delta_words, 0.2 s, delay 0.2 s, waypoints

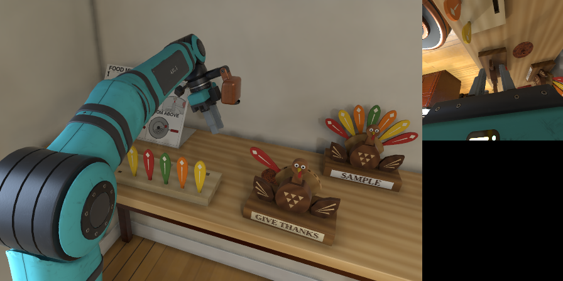R 33 371 771, 41 90 -16, 36 0 93, 30. Camera 606, 2 48 88, 100 -4 0

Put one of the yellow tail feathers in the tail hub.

R left 42 down 42 near 41 tipaway 9 ccw 2 tipleft 23
